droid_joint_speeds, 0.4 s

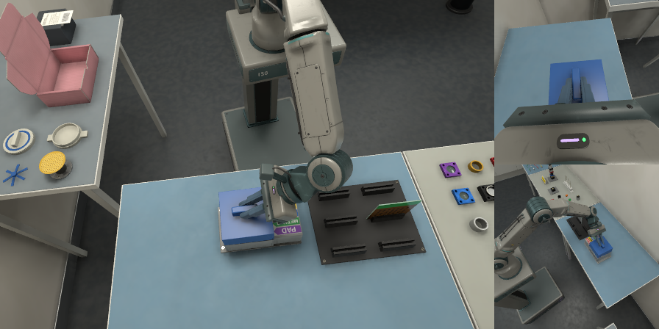R joints 12 50 10 78 119 -70 123, 650 -232 129, -9 -73 -68, -99 12 0, 15. Torso joints 551. Camera 889 -251 777, -48 7 -88, 23 97 -5

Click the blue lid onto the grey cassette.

[-0.01, 0.00, 0.00, 0.01, -0.01, 0.00, 0.02, 0.60, 0.000]
